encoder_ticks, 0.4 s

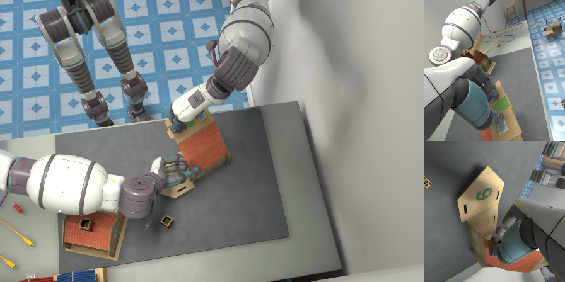R joints 71 33 -82 83 -60 65 -6, 654 49 956, 23 89 -39, -84 -2 -54, 0, tips 19 48 152, 25 65 153, 6 65 154. L joints 51 37 -37 109 86 -92 -32, 552 98 1083, -10 2 -100, -3 100 2, 30, tips 21 -32 153, 30 -83 154, 6 -83 154. Torso joints 569. Base. Camera 979 -133 2147, -29 22 -93, 53 85 3
2857,2427,1114,2990,1362,2791,1984,0,19,48,152,25,65,153,6,65,154,2623,2468,1629,3287,3022,1003,1683,30,21,-32,153,30,-83,154,6,-83,154,569,0,0,2048

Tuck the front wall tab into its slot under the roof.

2857,2426,1114,2987,1361,2792,1982,0,26,80,137,29,45,144,7,55,148,2539,2503,1600,3371,2925,1067,1673,30,21,-33,154,30,-83,155,6,-83,154,568,0,0,2048
